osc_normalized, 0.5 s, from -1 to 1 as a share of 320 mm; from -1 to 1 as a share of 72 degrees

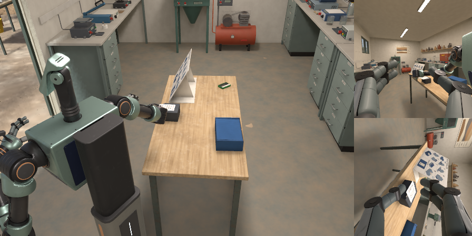R 390 -640 957, 4 -90 -44, 10 -43 90, 29, tips 0 -24 146, 12 23 147, -12 23 147. L 343 43 1209, 12 -95 28, -99 -14 -8, 65, tips 0 42 145, 12 -40 147, -12 -41 146. Base. Camera -858 497 1955, 52 -65 -56, -80 -60 -4

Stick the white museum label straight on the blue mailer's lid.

[-0.217, -0.302, -0.003, -0.189, -0.176, -0.358, 0.53, 0.000, 0.000, 0.000, 0.000, 0.000, 0.000, 0.000, 0.000, 0.000, 0.000, -0.001, 0.000, 0.000, 0.000, 0.000, -0.03, 0.000, 0.000, 0.000, 0.000, 0.000, 0.000, 0.000, 0.000, 0.000, 0.000, 0.000, 0.000]
